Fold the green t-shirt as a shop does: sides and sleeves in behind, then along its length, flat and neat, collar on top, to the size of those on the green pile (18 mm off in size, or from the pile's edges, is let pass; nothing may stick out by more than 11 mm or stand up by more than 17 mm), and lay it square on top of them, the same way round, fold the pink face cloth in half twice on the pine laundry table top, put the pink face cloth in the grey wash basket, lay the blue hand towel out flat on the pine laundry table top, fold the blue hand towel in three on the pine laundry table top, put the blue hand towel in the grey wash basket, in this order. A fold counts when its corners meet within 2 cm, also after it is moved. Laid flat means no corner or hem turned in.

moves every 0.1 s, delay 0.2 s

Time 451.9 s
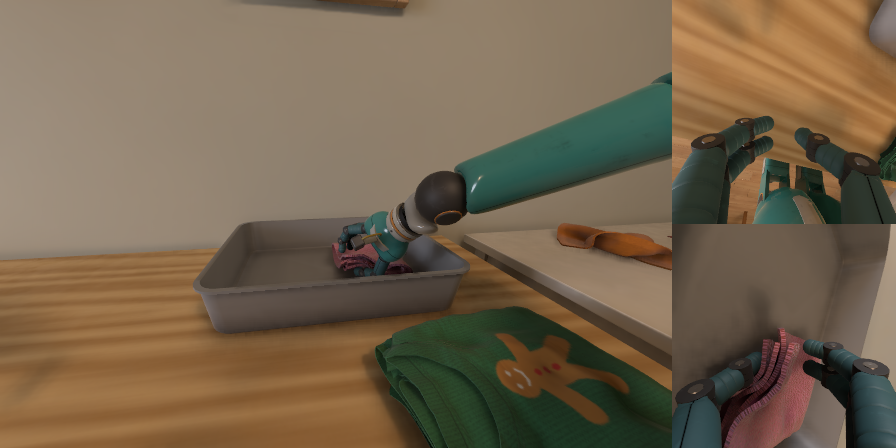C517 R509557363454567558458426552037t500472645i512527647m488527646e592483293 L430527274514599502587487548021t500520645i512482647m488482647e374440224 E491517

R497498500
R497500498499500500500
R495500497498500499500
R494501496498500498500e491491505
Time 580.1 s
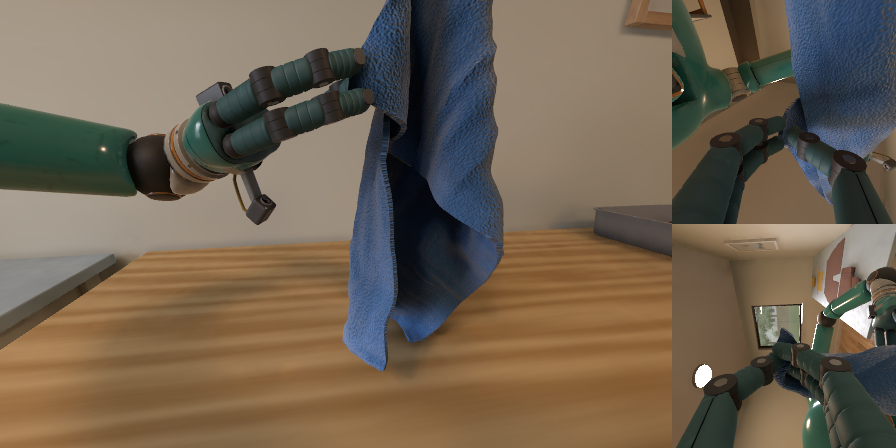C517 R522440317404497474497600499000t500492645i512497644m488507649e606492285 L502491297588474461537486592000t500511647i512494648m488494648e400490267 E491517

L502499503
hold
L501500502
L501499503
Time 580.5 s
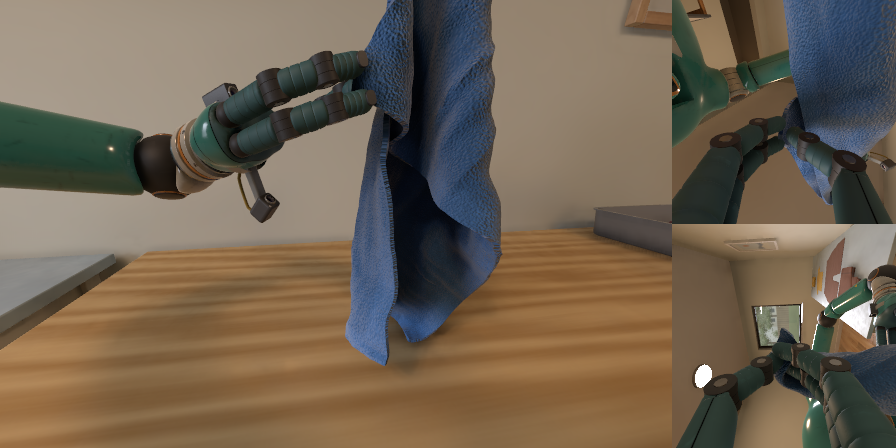C517 R522440317404497474497600499000t500492645i512497644m488507649e606492285 L502491298588474461537486592000t500511647i512494648m488494648e401490268 E491517

hold
L500500501
hold
hold
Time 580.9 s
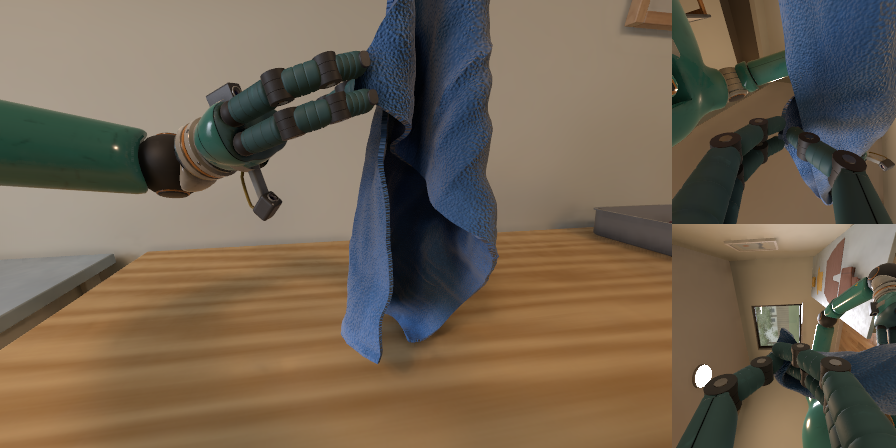C517 R522440317404497474497600499000t500492645i512497644m488507649e606492285 L502490299588474461537486592000t500511647i512494648m488494648e402490268 E491517

hold
hold
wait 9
L498499499501499501500
R499499499500501500500 L496498498502498502500
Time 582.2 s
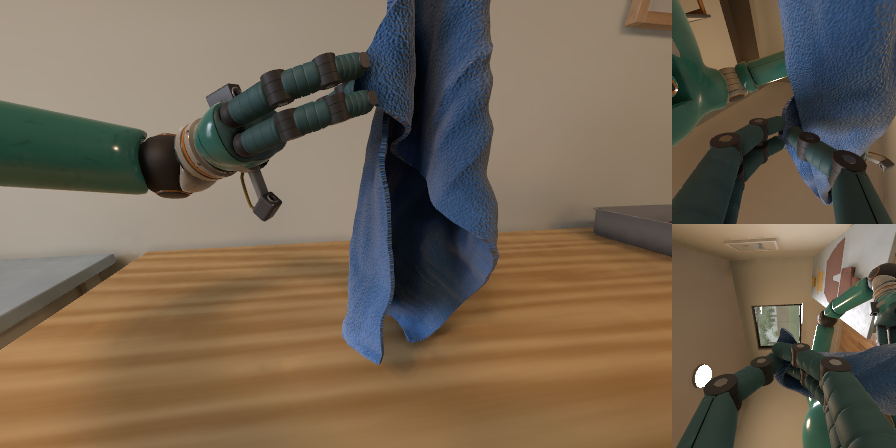C517 R522440317404497474497600499000t500492645i512497644m488507649e606492285 L502491299588474461537486592000t500511647i512494648m488494648e402490268 E491517

R499499498500503500500 L494497497504497502500
R499499497500504499500 L493497496505496502500
R499499497500504499500 L491496495506495503500
R499499496500505499500 L489494494507495504500e482483489
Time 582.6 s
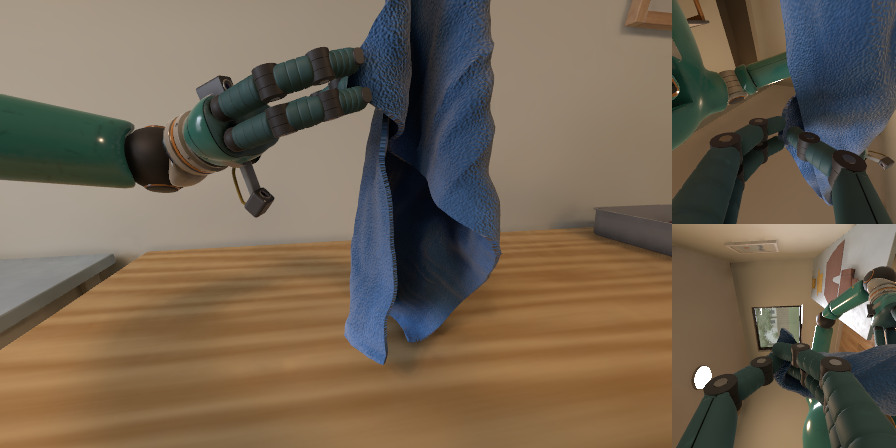C517 R522440317403497477497600499000t500492645i512497644m488507649e607492284 L500490298591479463533482593000t500511647i512494648m488494648e398487266 E491517

R499499496500506499500 L488493494508494505500
R499499496500507500500 L487492493509493505500
R499499495500507499500 L486492494510492506500
R499498495500508499500 L485490495511491506500
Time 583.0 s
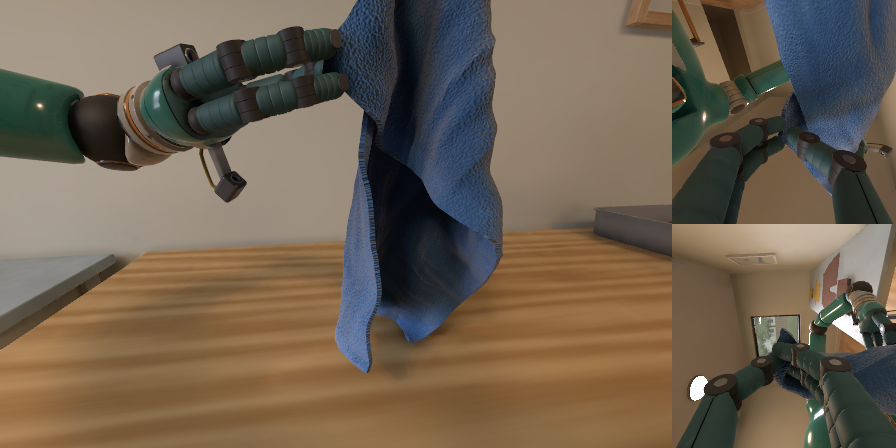C517 R521439316401498484498600499000t500492645i512497644m488507649e611492280 L496487296594488469527474593000t500511647i512494647m488494648e389480260 E491517

R499497495500508499500 L485488495511491506500
R498499495500508499500 L485488496511491506500
R498499494500508499500 L486488498511491506500
R499499494500508499500 L486487498511492507500
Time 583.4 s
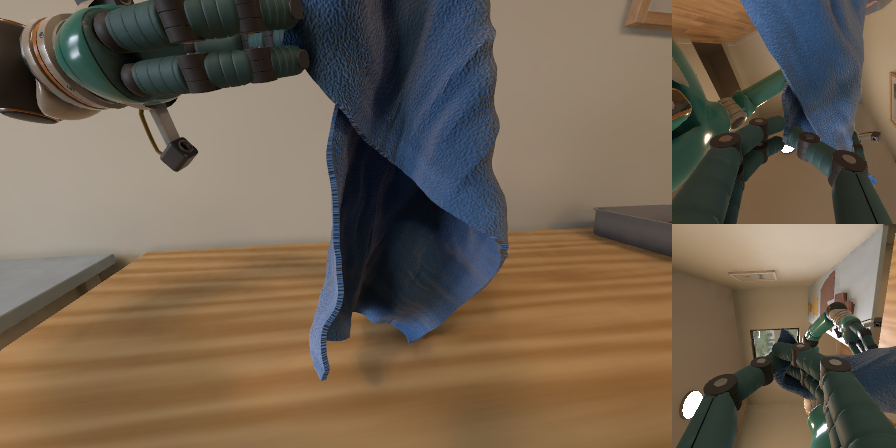C517 R521439314400500496500600500000t500492646i512497644m488507648e617489276 L490483294598501481517461591000t500511647i512494647m488494648e380471250 E491517

R499498495500508499500 L487486498511492507500
R499498495500508499500 L487485498511491506500
R498499495500508499500 L488485498511491506500
R498499495500508499500 L488485498511491506500
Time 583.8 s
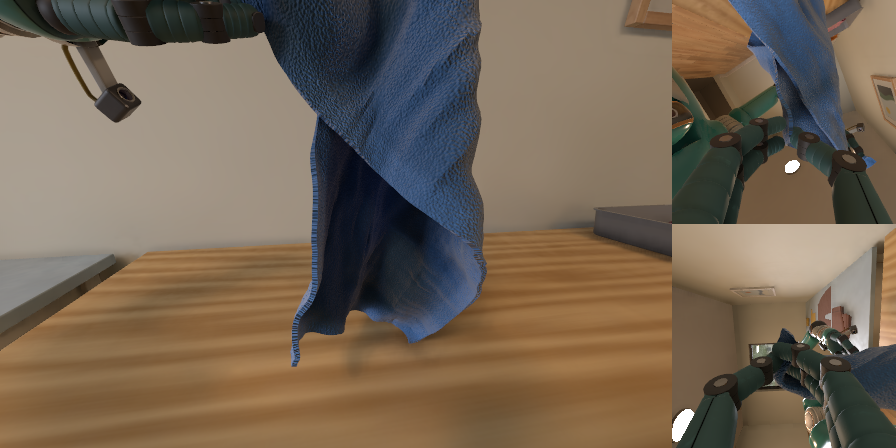C517 R520438311401502510502600500000t500492646i512497644m488507648e623485271 L483477293599514498509446584000t500511647i512494647m488494648e374462240 E491517

R499499495499508499500 L489484498511491506500
R499499495499508499500 L489484498511491506500
R498498495500508498500 L490484498511491506500
R498498495499508498500 L490484498511491507500
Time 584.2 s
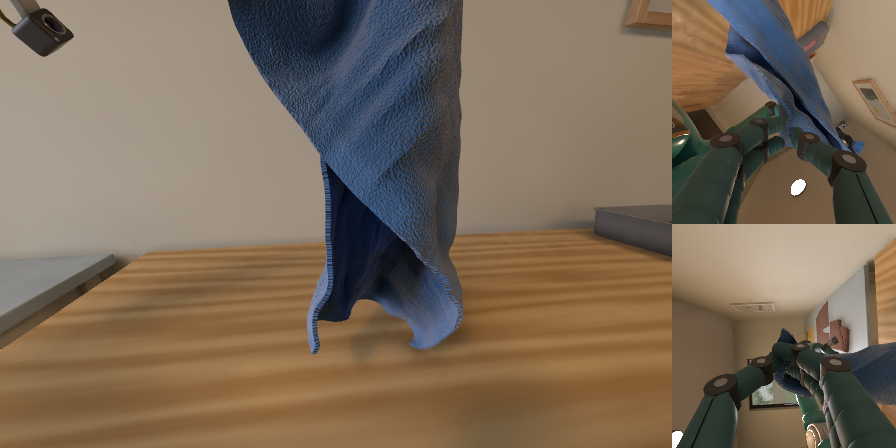C517 R519438309403503522503600499000t500492646i512497644m488507648e629478265 L478470293596522515504433574000t500511647i512494647m488494648e371455230 E491517

R499498495499508498500 L490484498511491507500
R499499495499508497500 L490483499511492506500
R498498495499508497500 L491483499511492506500
R498498495498508498500 L491483499511491506500
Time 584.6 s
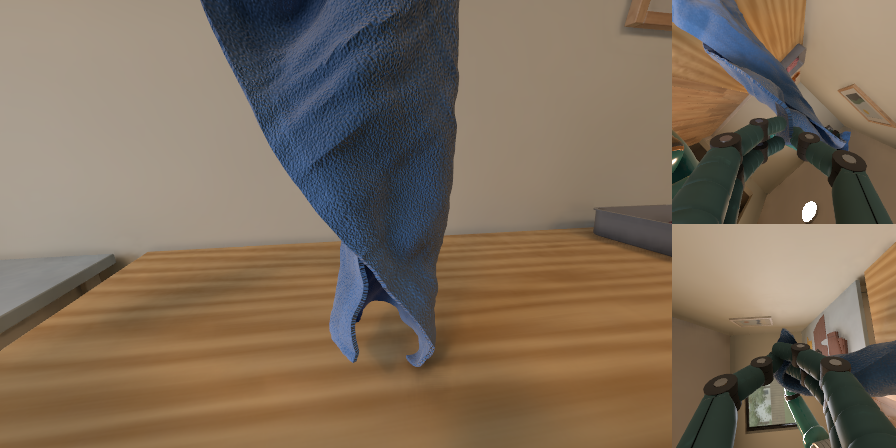C517 R519437307406508534507600497000t500492646i512497644m488507648e633466257 L473463292591527532502422562000t500511647i512494647m488494648e369448219 E491517

R499499495498508498500 L491483499510491506500
R499499495499508498500 L491482499510491506500
R499498496499507497500 L492482500511491506500
R499498496499508497500 L492482500511491507500
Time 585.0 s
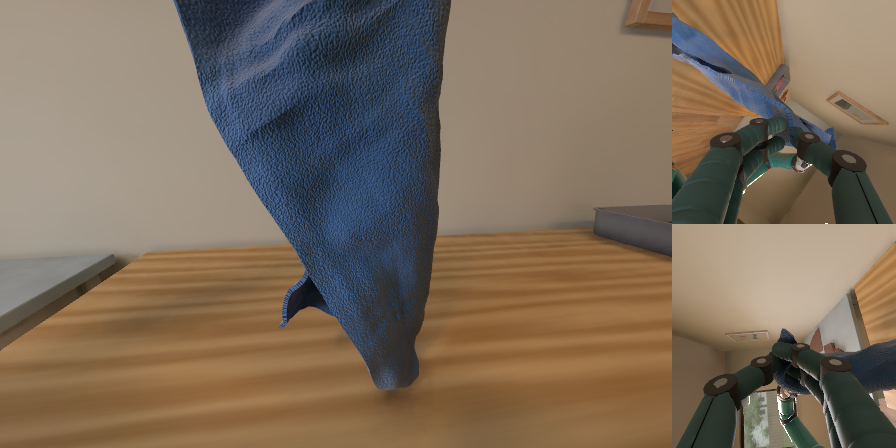C517 R518437306411511543510599494000t500492646i512497644m488507648e634453249 L470456292584529546502414551000t500511647i512494647m488494648e369444211 E491517

R499499496498508498500 L492481500511492507500
R499498495498508498500 L492480500511492506500
R498499496499507498500e496496506 L493482501510492506500
R499499497499507498500 L494483501510492505500
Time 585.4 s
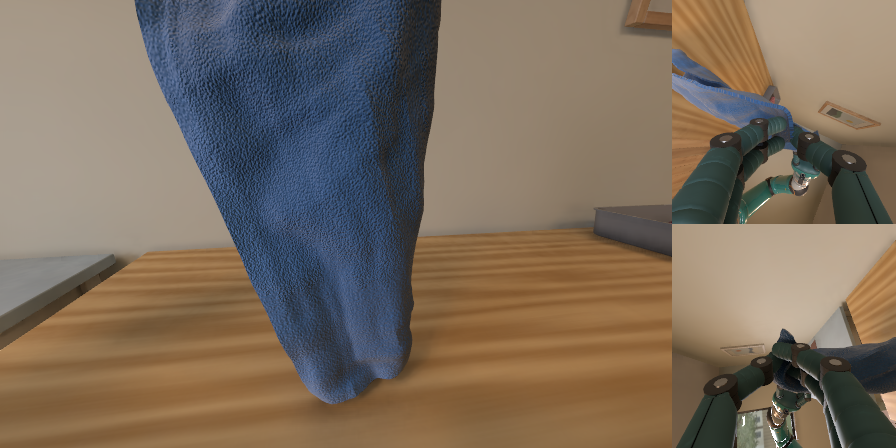C517 R518436304417516553513599491000t500492646i512497644m488507648e633450249 L466448293574528561505407536000t500511647i512494647m488494648e369442205 E491517

R499499497499506499500 L495484501509493504500
R499498497499505499500 L496485500507494504500
R499499497499505499500 L496489500506495504500
R500499498499504499500 L497491501505496503500
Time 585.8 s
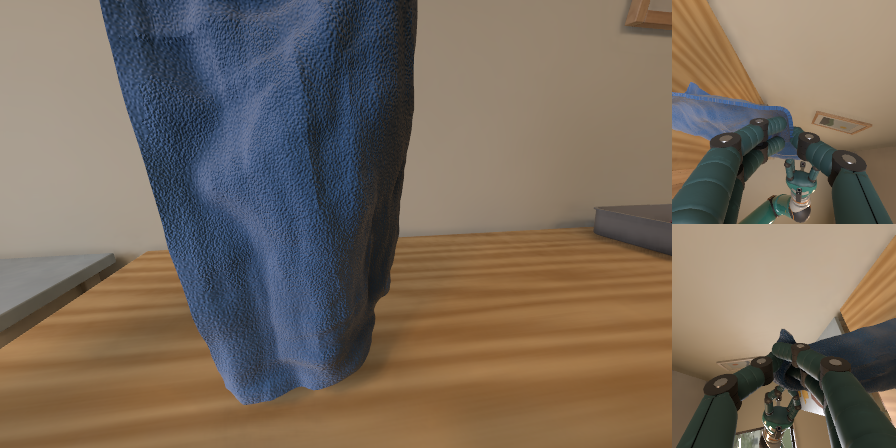C517 R517435303423518560514598488000t500492646i512497644m488507648e631449253 L463440293564524573509403524000t500511647i512494647m488494648e370441203 E491517

R499500499499503499500 L498493501504496502500
R499500499500502499500 L499494500503497502500
L499497500502499501500
hold
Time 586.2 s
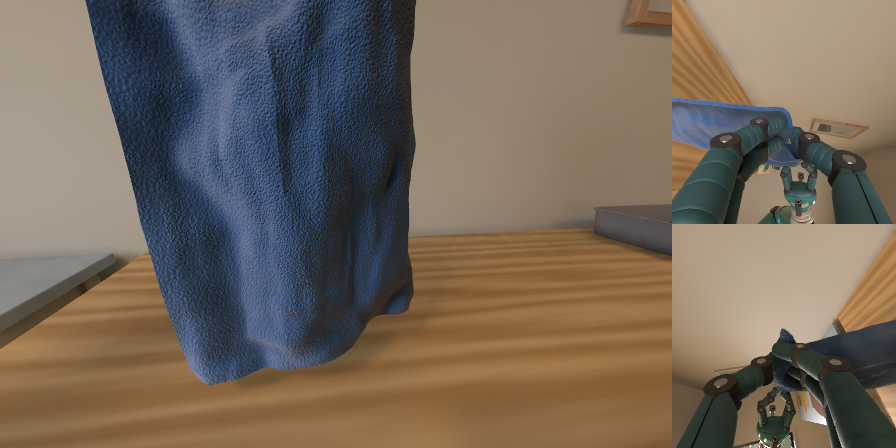C517 R517435302426521565515598486000t500492646i512497644m488507648e630449256 L462436293558521578512402518000t500511647i512494647m488494648e370440203 E491517

hold
hold
hold
hold
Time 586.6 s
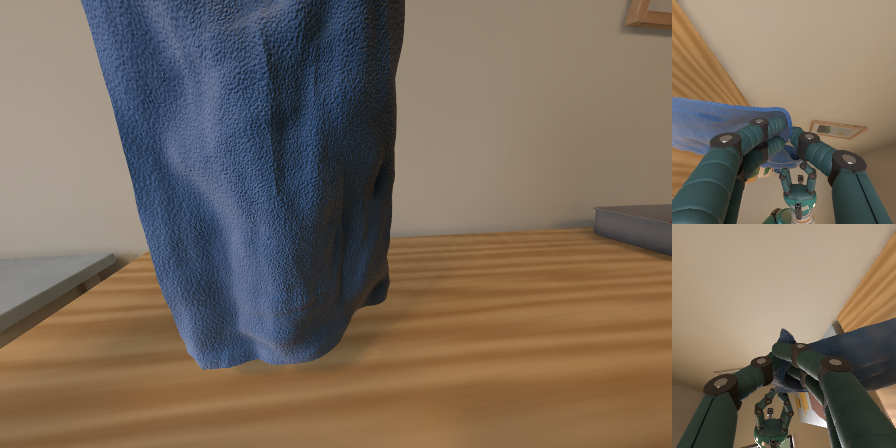C517 R517435302427521565516598487000t500492646i512497644m488507648e630448256 L462435293558520579512402516000t500511647i512494647m488494648e370440203 E491517

hold
hold
hold
hold
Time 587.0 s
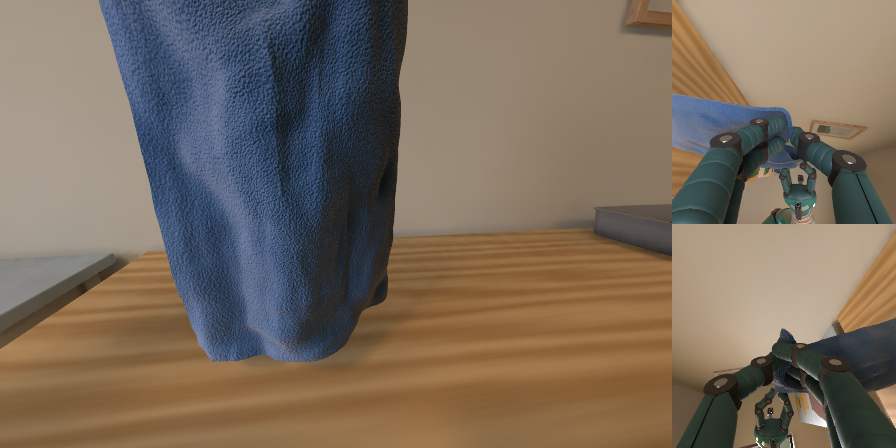C517 R517435302427521565516598486000t500492646i512497644m488507648e630448256 L462435293558520579512402517000t500511647i512494647m488494648e370440203 E491517

hold
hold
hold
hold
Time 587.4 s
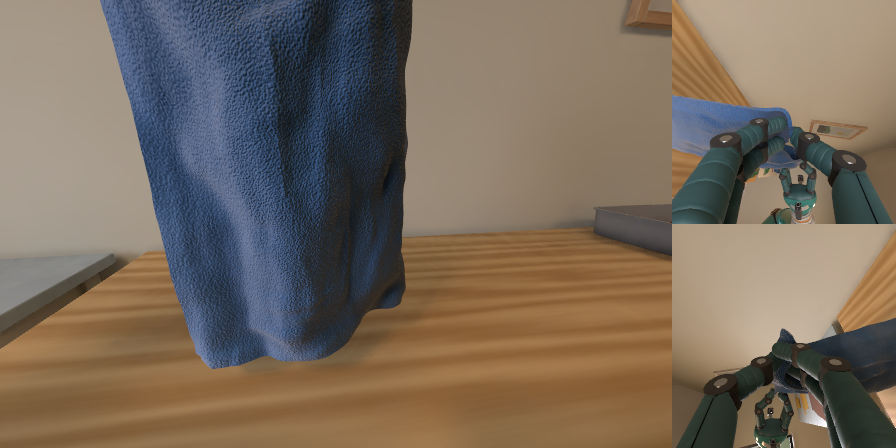C517 R517435302427521565516598486000t500492646i512497644m488507648e630448256 L462435293558520579512402517000t500511647i512494647m488494648e370440203 E491517

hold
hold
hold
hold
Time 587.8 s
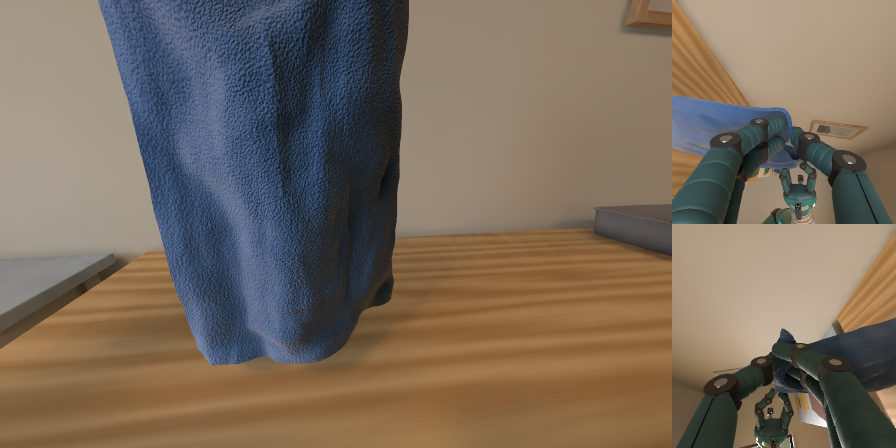C517 R517435302427521565516598486000t500492646i512497644m488507648e630448256 L462435293558520579512402517000t500511647i512494647m488494648e370440203 E491517

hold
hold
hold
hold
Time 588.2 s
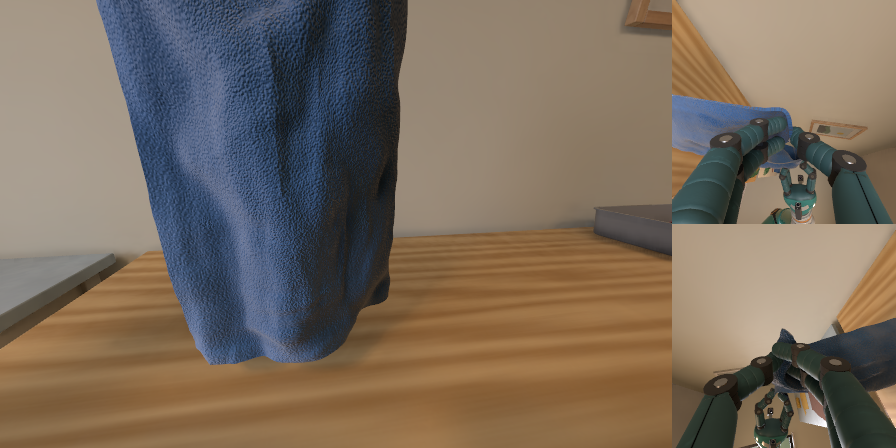C517 R517435302427521565516598486000t500492646i512497644m488507648e630448256 L462435293558520579512402517000t500511647i512494647m488494648e370440203 E491517

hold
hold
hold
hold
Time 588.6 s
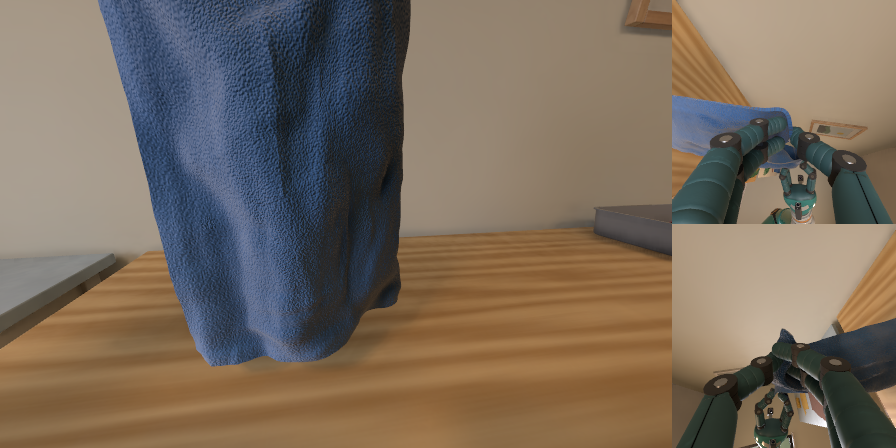C517 R517435302427521565516598487000t500492646i512497644m488507648e630448256 L462435293558520579512402517000t500511647i512494647m488494648e370440203 E491517

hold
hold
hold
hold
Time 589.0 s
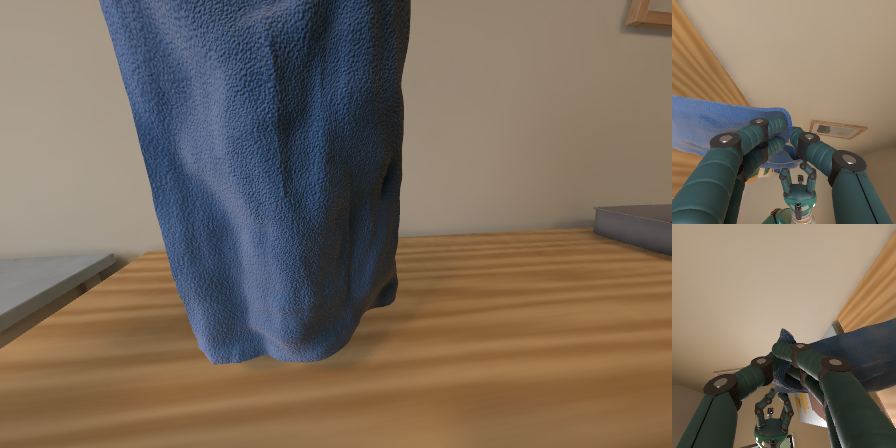C517 R517435302427521565516598487000t500492646i512497644m488507648e630448256 L462435293558520579512402517000t500511647i512494647m488494648e370440203 E491517

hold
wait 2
B495498500
B485493500
B474488500
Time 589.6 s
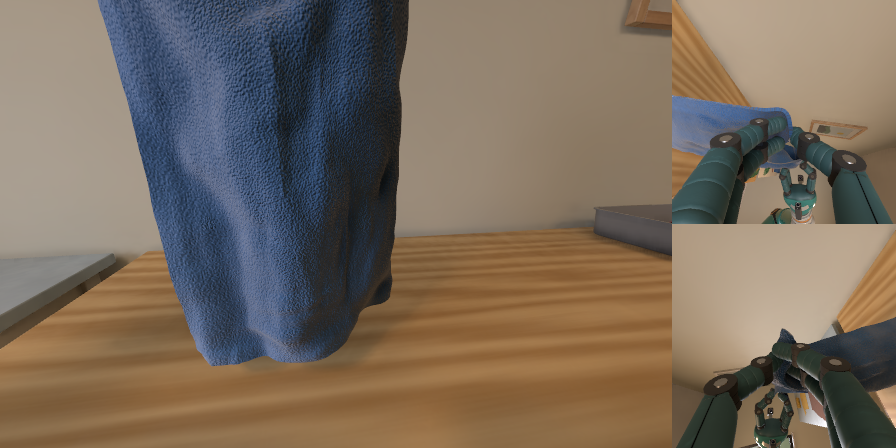C517 R517435302427521565516598486000t500492646i512497644m488507648e630448255 L461435293558521579512402517000t500511647i512494647m488494648e370440203 E491517

B464484500
B456480500
B449477500
B445475499
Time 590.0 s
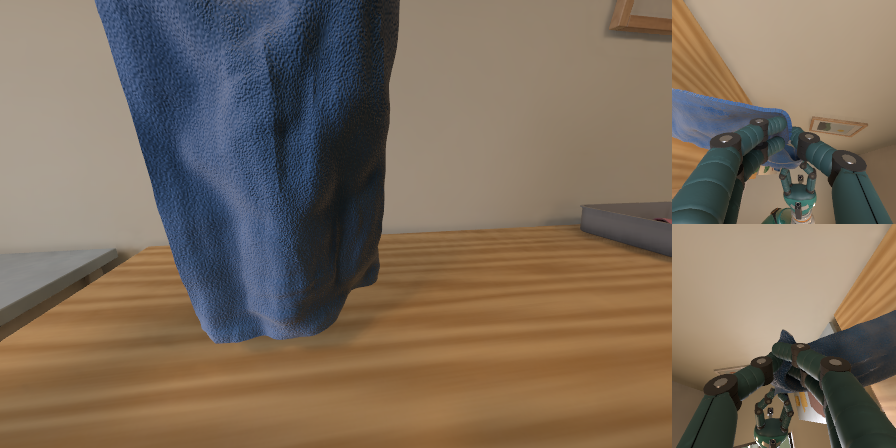C517 R517435302427521565516598486000t500492646i512497644m488507648e630448256 L462435293558520579512402517000t500511647i512494647m488494648e370440203 E491517

B442474499
B441474500
B442474500
B446475500
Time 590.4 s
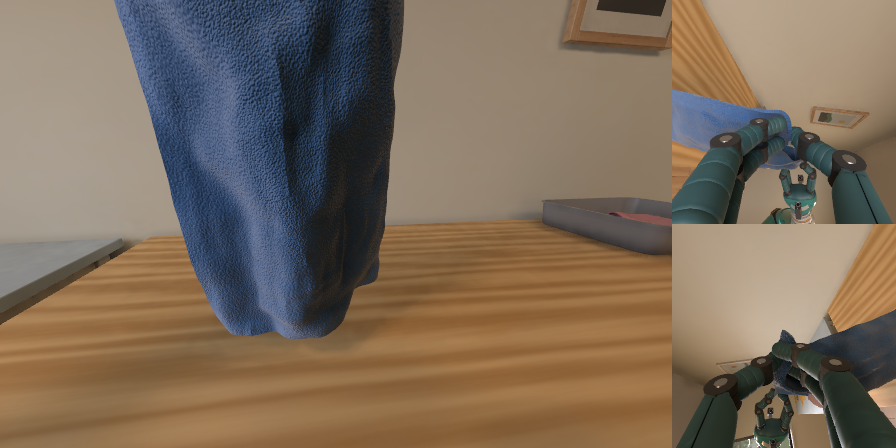C517 R517435302427521565516598486000t500492646i512497644m488507648e632448253 L462435293558521579512402517000t500511647i512494647m488494648e372440200 E491517

B451478500
B457481500
B465484499
B474488500
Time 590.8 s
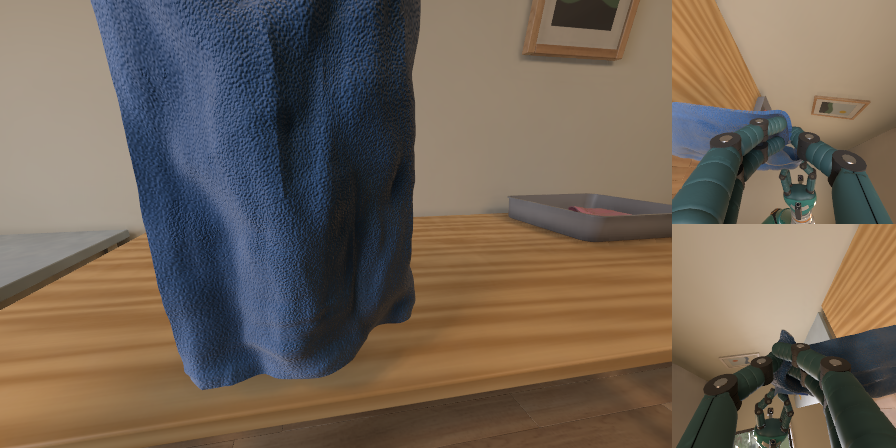C517 R517435302427521565516598487000t500492646i512497643m488507648e629449256 L462435293558520579512402517000t500511647i512494647m488494648e369440203 E491517

B484493500
hold
hold
hold
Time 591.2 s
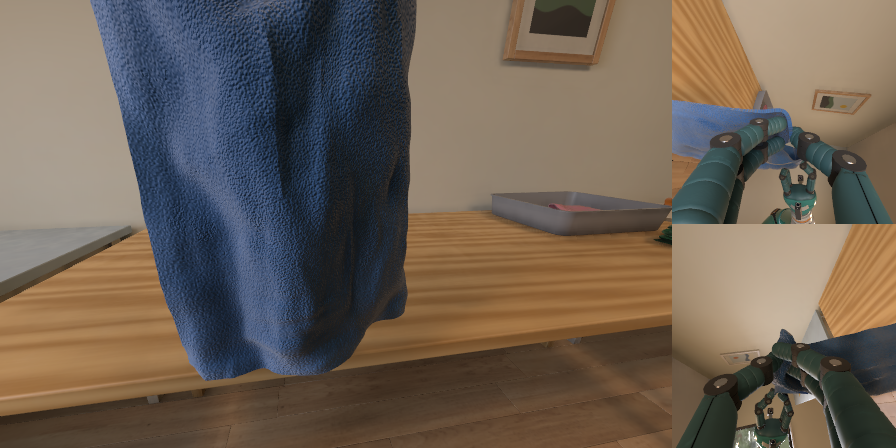C517 R517435302427520565515598487000t500492646i512497643m488507648e629449257 L462435293558520579512402516000t500511647i512494647m488494648e369440204 E491517

hold
hold
hold
hold
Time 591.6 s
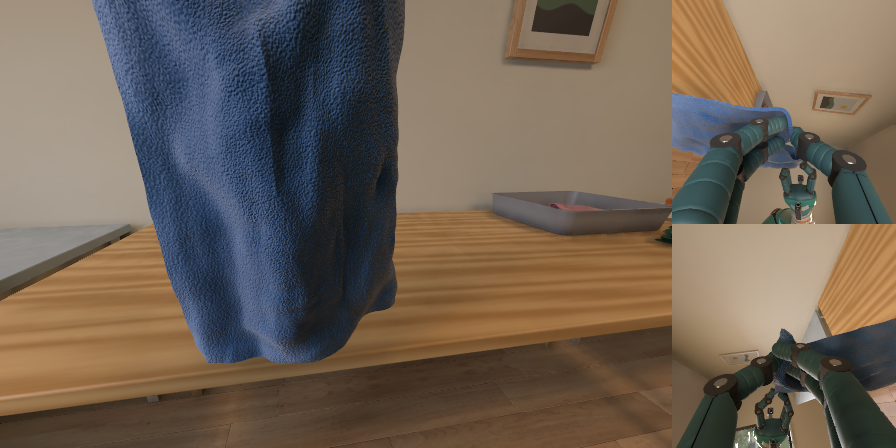C517 R517435302427521565516598486000t500492646i512497643m488507648e630448256 L462435293558521579512402517000t500511647i512494647m488494648e370440203 E491517

hold
hold
hold
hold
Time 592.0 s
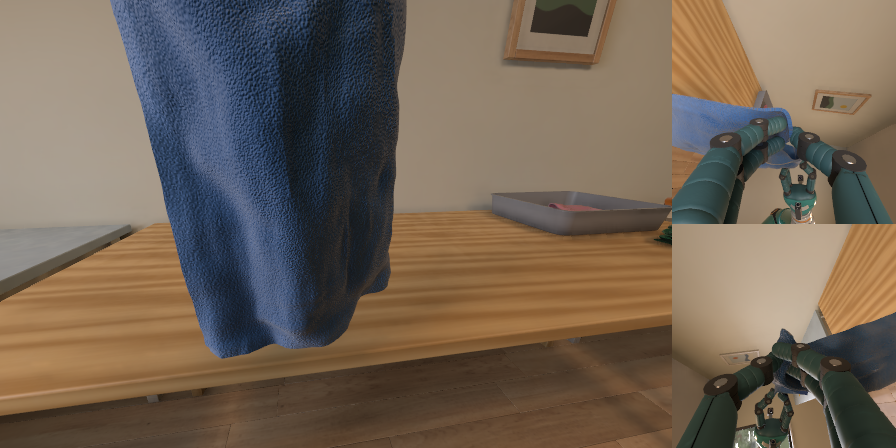C517 R517435302427521565516598486000t500492646i512497643m488507648e630448256 L461435293558521579512402517000t500511647i512494647m488494648e370440203 E491517

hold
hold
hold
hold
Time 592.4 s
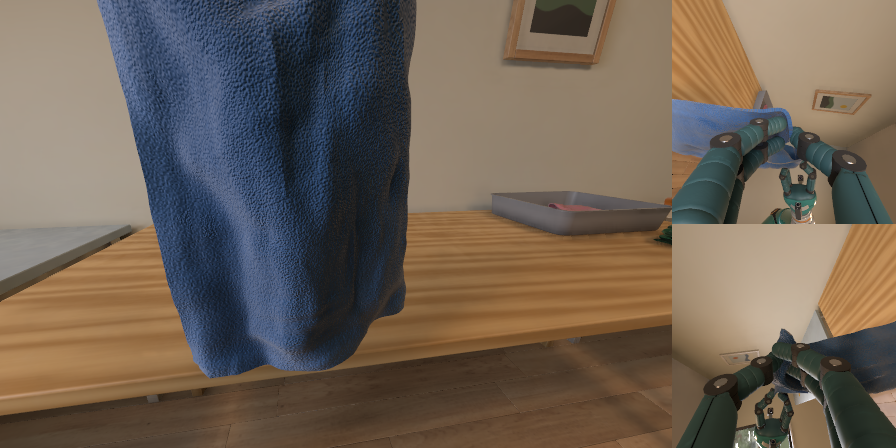C517 R517435302427521565516598486000t500492646i512497643m488507648e630448256 L462435293558520579512402517000t500511647i512494647m488494648e370440203 E491517

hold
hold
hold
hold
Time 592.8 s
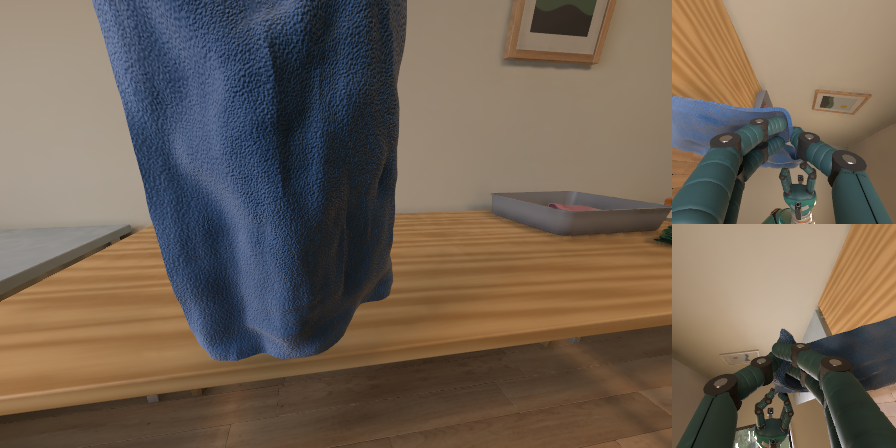C517 R517435302427521565516598487000t500492646i512497643m488507648e630448256 L462435293558520579512402517000t500511647i512494647m488494648e370440203 E491517

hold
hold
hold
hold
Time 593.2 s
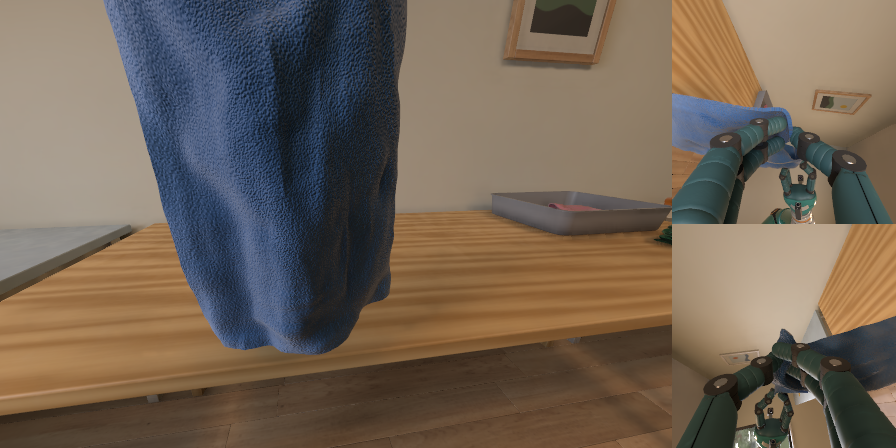C517 R517435302427521565516598487000t500492646i512497643m488507648e630448256 L462435293558520579512402517000t500511647i512494647m488494648e370440203 E491517

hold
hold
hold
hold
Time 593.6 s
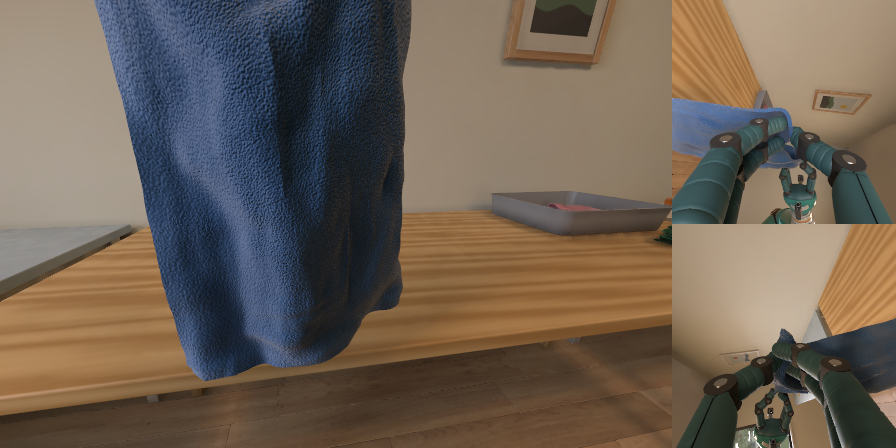C517 R517435302427521565516598487000t500492646i512497643m488507648e630448256 L462435293558520579512402517000t500511647i512494647m488494648e370440203 E491517

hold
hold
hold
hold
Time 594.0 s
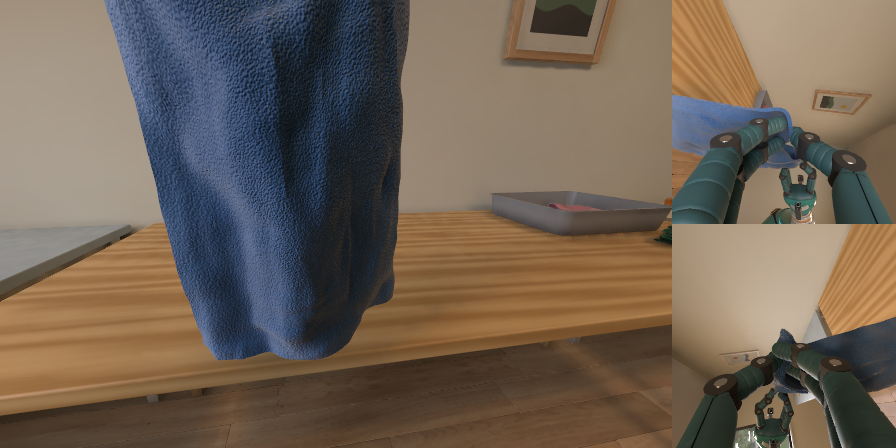C517 R517435302427521565516598487000t500492646i512497643m488507648e630448256 L462435293558520579512402517000t500511647i512494647m488494648e370440203 E491517

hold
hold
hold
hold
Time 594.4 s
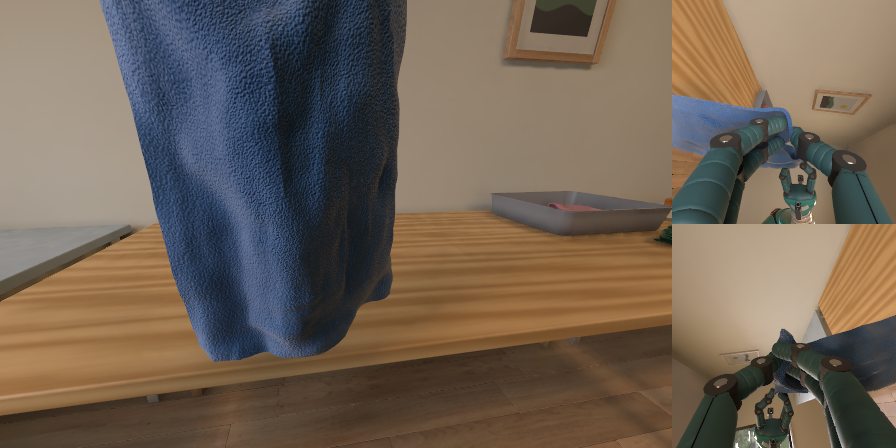C517 R517435302427521565516598486000t500492646i512497643m488507648e630448256 L462435293558520579512402517000t500511647i512494647m488494648e370440203 E491517

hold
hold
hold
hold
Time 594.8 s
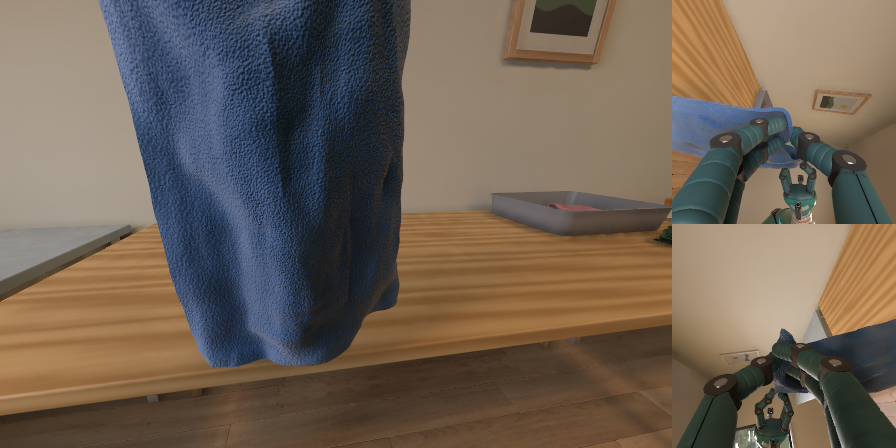C517 R517435302427521565516598486000t500492646i512497643m488507648e630448256 L462435293558520579512402517000t500511647i512494647m488494648e370440203 E491517

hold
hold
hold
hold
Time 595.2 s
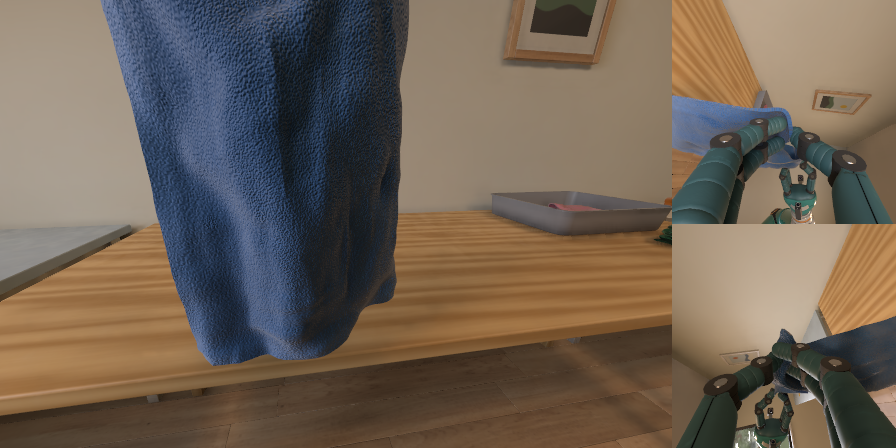C517 R517435302427521565516598486000t500492646i512497643m488507648e630448256 L462435293558520579512402517000t500511647i512494647m488494648e370440203 E491517

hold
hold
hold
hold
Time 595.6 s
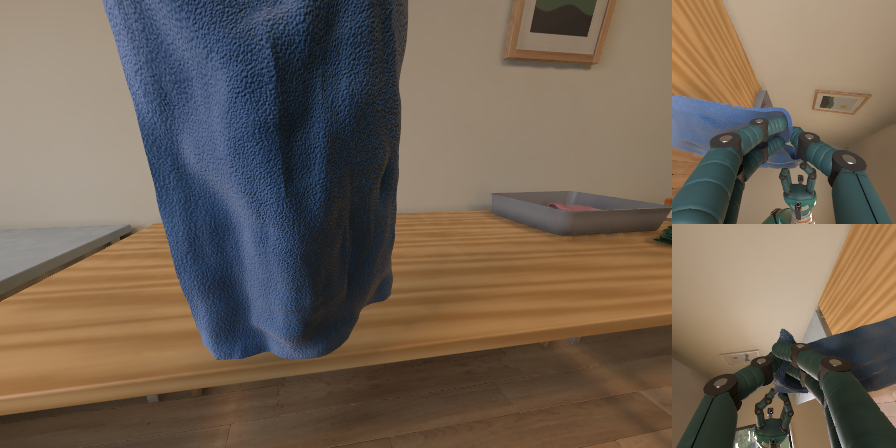C517 R517435302427521565516598486000t500492646i512497643m488507648e630448256 L462435293558520579512402517000t500511647i512494647m488494648e370440203 E491517

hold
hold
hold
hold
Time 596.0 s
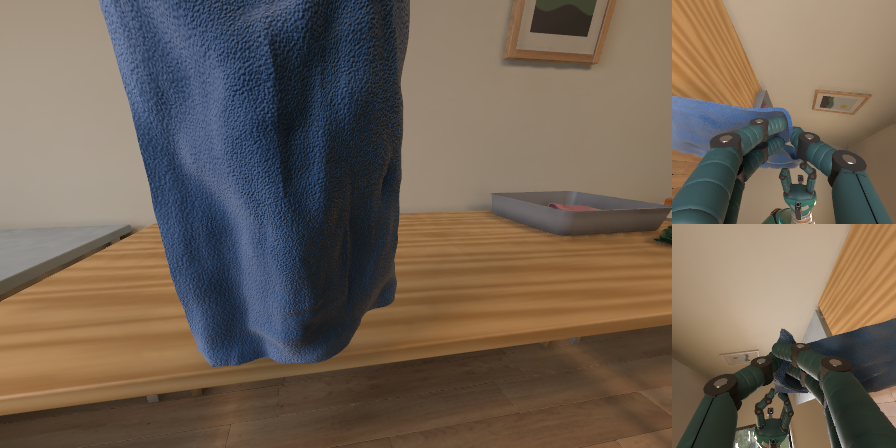C517 R517435302427521565516598486000t500492646i512497643m488507648e630448256 L462435293558520579512402517000t500511647i512494647m488494648e370440203 E491517

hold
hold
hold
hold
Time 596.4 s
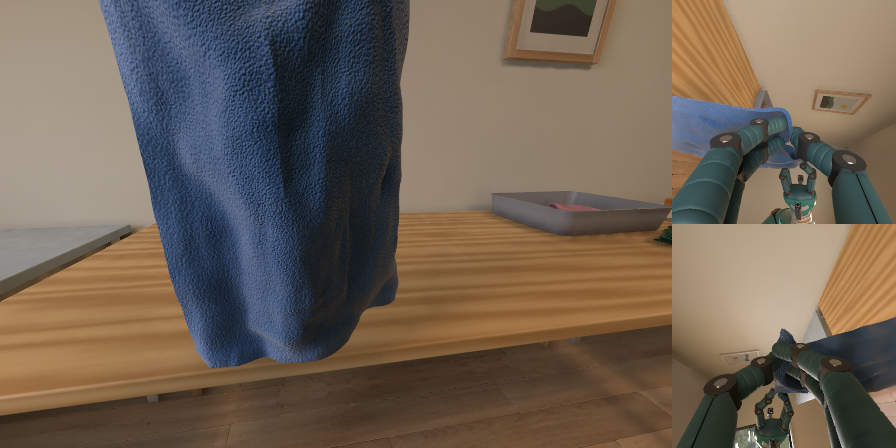C517 R517435302427521565516598486000t500492646i512497643m488507648e630448256 L462435293558520579512402517000t500511647i512494647m488494648e370440203 E491517

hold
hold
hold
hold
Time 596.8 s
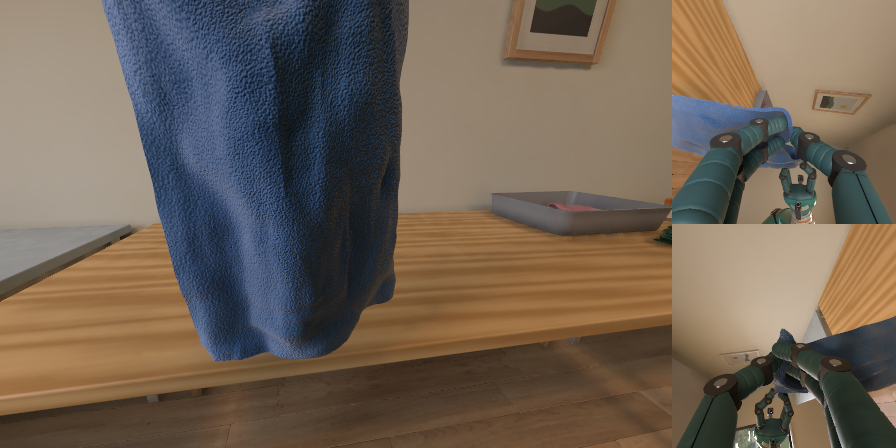C517 R517435302427521565516598486000t500492646i512497643m488507648e630448256 L462435293558520579512402517000t500511647i512494647m488494648e370440203 E491517

R501500499499499499500 L500500498499501501500
R501500497 L500500497
R502499495499498498500 L499499495499502502500
R503500493498497497500 L499500493497503503500
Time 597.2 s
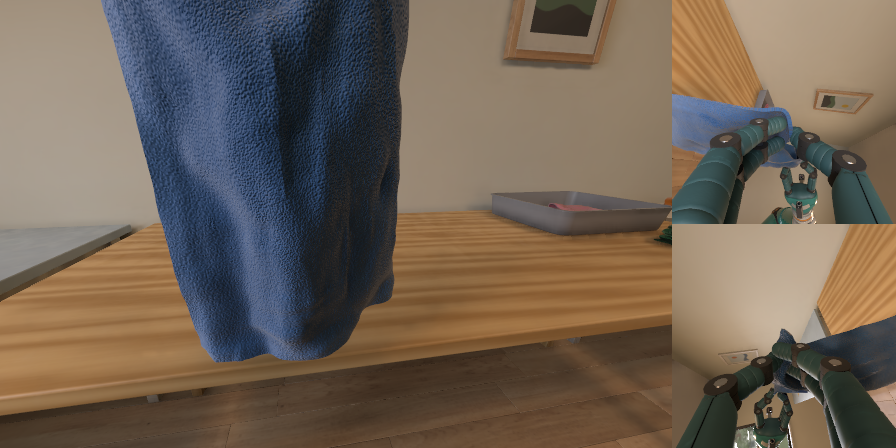C517 R517436301426522564517597486000t500492646i512497643m488507648e630448255 L462435292559522578513402518000t500511647i512494647m488494648e370440203 E491517

R504500492497497496500 L499500491496503503500
R504500491496496496500 L500500490496504504500
R504499489496495495500 L499500489496504504500
R505500488496495495500 L499499488495505504500
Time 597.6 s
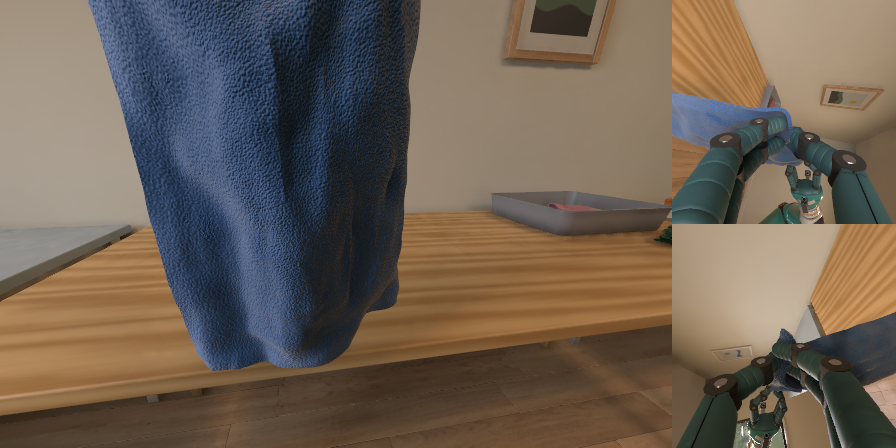C517 R519436297424530558524595482000t500492646i512497643m488507648e631447252 L461436288562530573520405522000t500511647i512494647m488494648e370440201 E491517

R505500488496495494500 L499500487495505505500
R504500488496495494500 L500500487495505505500
R504500489496495495500 L500500488495505504500
R504500490497495496500 L499500490496505504500
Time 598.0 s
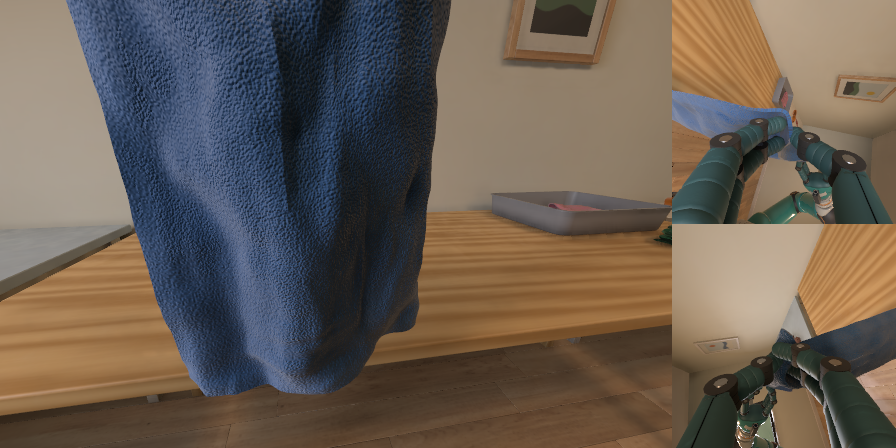C517 R521436292423539550533592479000t500492645i512497643m488507648e632446250 L461436282564539566528408528000t500511647i512494647m488494648e370440200 E491517

R504499491497496496500 L499499491497504504500
R503500492497497496500 L500499492497503503500
R502500495498498497500 L500500494497502502500
R501500497499498499500 L500500496
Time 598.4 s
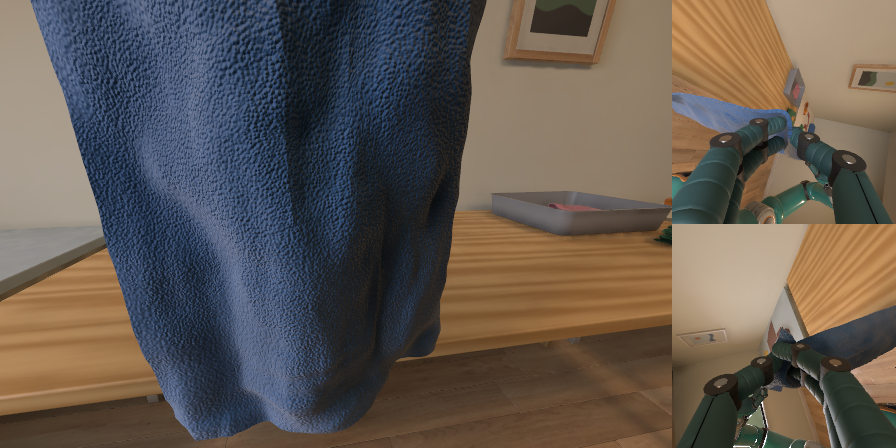C517 R522436288423545545539589477000t500492645i512497643m488507649e631446250 L461436279566545561533411530000t500511647i512494647m488494648e370440200 E491517

L500500498499501501500
hold
hold
R500500500
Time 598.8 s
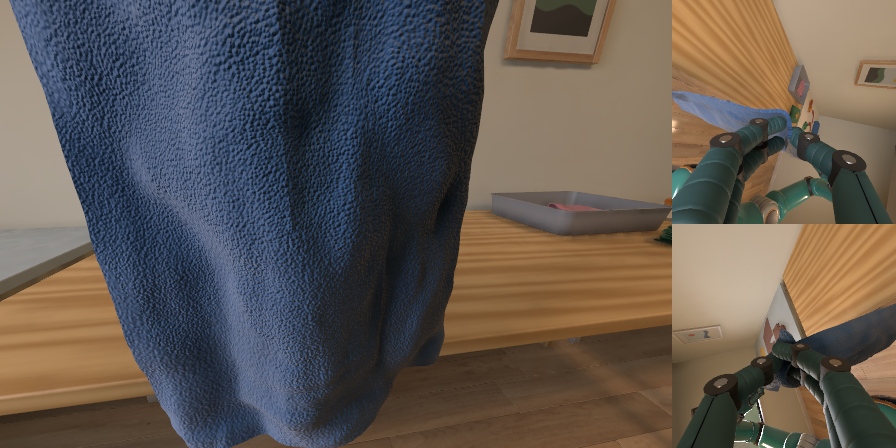C517 R523436287423546543541589477000t500492645i512497643m488507649e632446250 L461436278566547559535412531000t500511647i512494647m488494648e370440201 E491517

hold
hold
hold
hold
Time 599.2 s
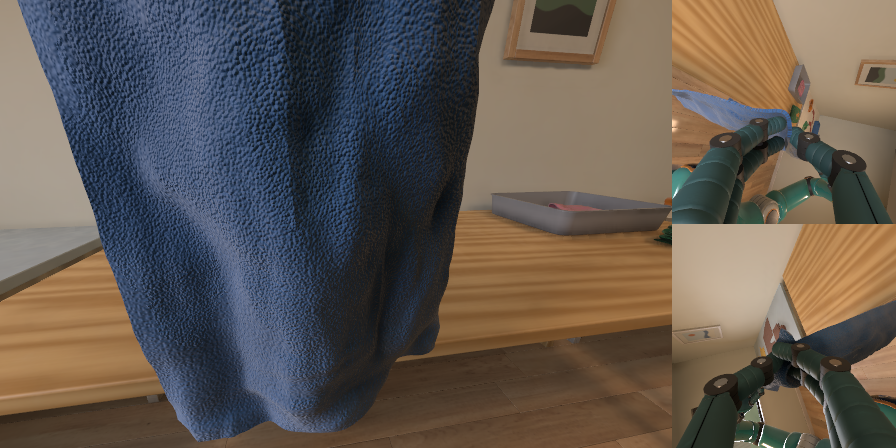C517 R523436287423546543540589477000t500492645i512497643m488507649e632446250 L461436278566547559535412532000t500511647i512494647m488494648e370440201 E491517

hold
hold
hold
hold
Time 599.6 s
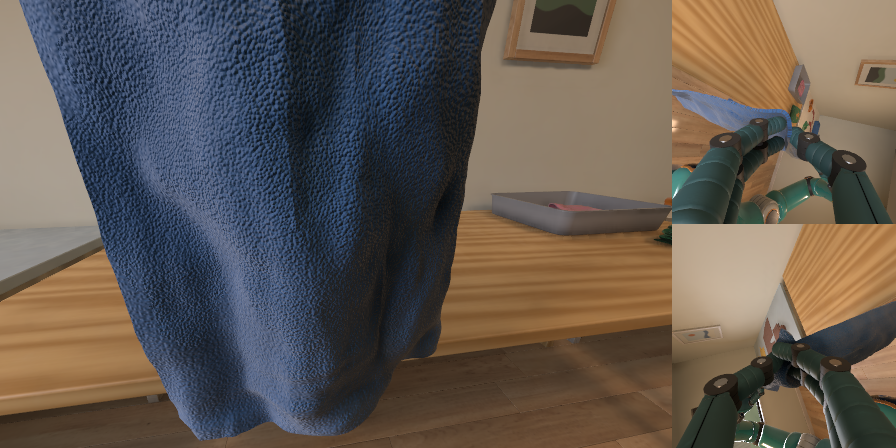C517 R523436287423546543540589477000t500492645i512497643m488507649e632446250 L461436278566547559535412532000t500511647i512494647m488494648e370440201 E491517

hold
hold
hold
R500503501500500499500 L500504501
R500507502499500498500 L499508503499501501500
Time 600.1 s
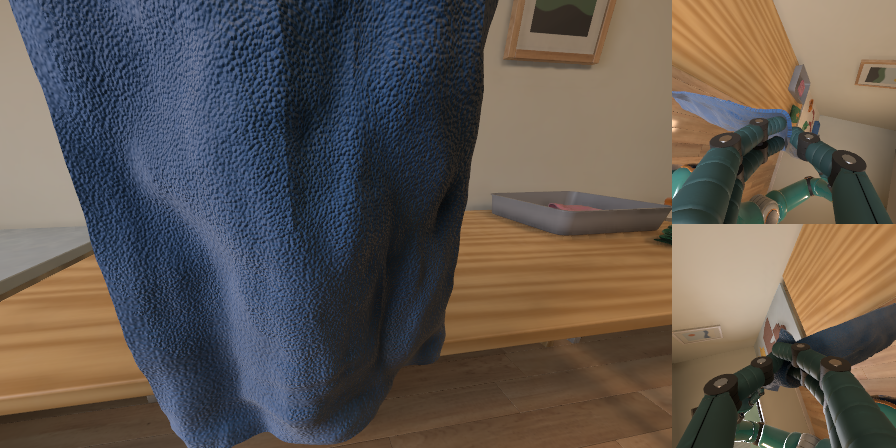C517 R523436287423546543540589477000t500492645i512497643m488507649e632446250 L461436278566547559535412532000t500511647i512494647m488494648e370440201 E491517

R499512503499499498500 L499513504498501502500
R499514504499499497500 L499516505498501503500
R500517505498499497500 L500519506498502504500
R499520506498498497500 L499521508497502504500
